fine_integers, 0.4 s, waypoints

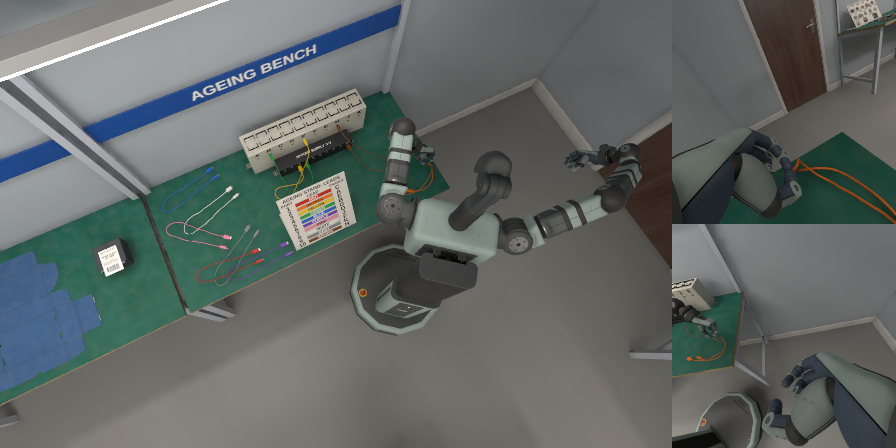R 447 -432 1146, -53 60 -60, 82 18 -54, 10, tips 14 23 91, 14 55 91, 6 37 62, -8 34 56. L 481 53 879, -35 -30 -89, -66 75 1, 0, tips 15 -30 91, 17 -40 91, 6 -38 53, -8 -36 47. Base. Camera -414 322 2523, 30 4 -95, 22 -97 2
44736,-43212,114613,-15807,-15467,-599,1010,1439,2308,9075,1448,5505,9146,564,3650,6212,-843,3354,5562,48122,5334,87935,9523,-25134,2216,0,1473,-3009,9107,1738,-4032,9131,583,-3779,5342,-829,-3589,4703,0,0,0

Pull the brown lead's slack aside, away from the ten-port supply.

44699,-43212,114622,-15808,-15469,-594,1004,1412,2241,9108,1437,5544,9142,563,3630,6189,-845,3353,5571,50413,6280,82111,10981,-24669,2579,40,1473,-3609,8807,1731,-3527,8742,582,-3730,5291,-824,-3516,4769,-1,-1,-1
